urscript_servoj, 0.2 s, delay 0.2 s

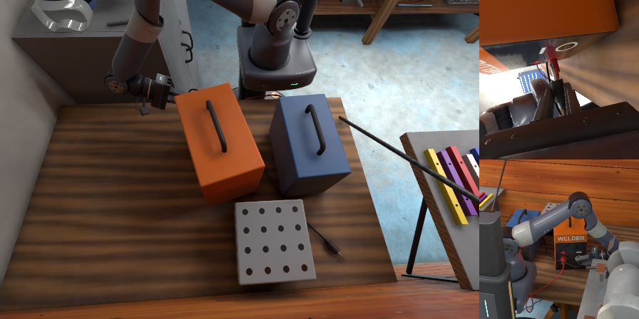R joints 73 68 68 21 106 -84, 236 -312 109, 9 90 -42, 12 -43 -90, 20. Torso joints 402. Base. Camera 752 -207 732, -40 7 -91, 11 99 3
servoj([1.2754, 1.1861, 1.1946, 0.3696, 1.8483, -1.4589])
rq_move(208)
set_torso([0.402])
set_base([0.000, 0.000, 0.0000])

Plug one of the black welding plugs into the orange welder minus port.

servoj([1.2849, 1.2401, 1.1310, 0.3947, 1.8754, -1.4238])
rq_move(254)
set_base([0.000, 0.000, 0.0003])
